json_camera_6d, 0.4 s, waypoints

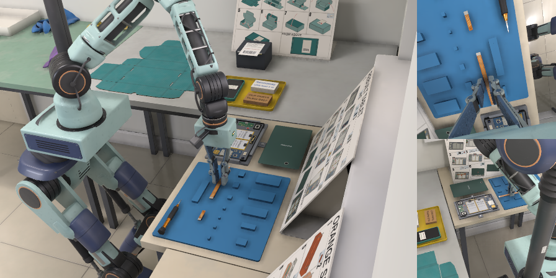R 32 104 1308, 8 82 56, -93 -15 35, 13. Base. Camera 1642, -8 -82 -57
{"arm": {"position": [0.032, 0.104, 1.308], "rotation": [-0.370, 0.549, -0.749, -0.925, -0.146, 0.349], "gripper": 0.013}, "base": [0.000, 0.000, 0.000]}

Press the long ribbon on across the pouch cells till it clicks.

{"arm": {"position": [0.031, 0.099, 1.306], "rotation": [-0.370, 0.550, -0.749, -0.926, -0.146, 0.349], "gripper": 0.009}, "base": [0.000, 0.000, 0.000]}
